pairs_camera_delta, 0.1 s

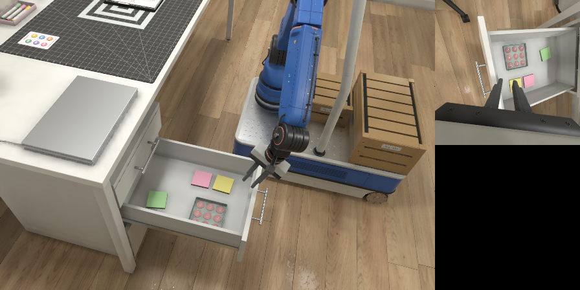R 117 129 1266, -38 55 74, -78 -62 7, 28. Camera 1247, 5 -65 -76

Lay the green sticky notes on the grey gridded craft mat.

position x=-46 y=+1 z=+7 rotation rx=-4.1 ry=+5.4 rz=+7.7 grip=+40
